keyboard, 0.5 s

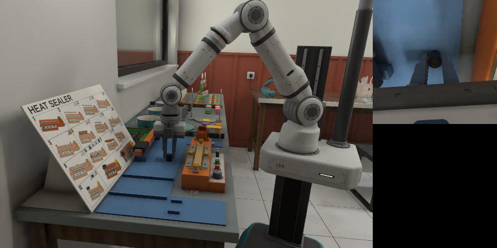R -50 372 908, 0 100 0, 100 0 -9, 20. Base. Camera 1201, 1 27 96, 100 -3 0

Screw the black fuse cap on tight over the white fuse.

> d25 r37 s3 q15 x20
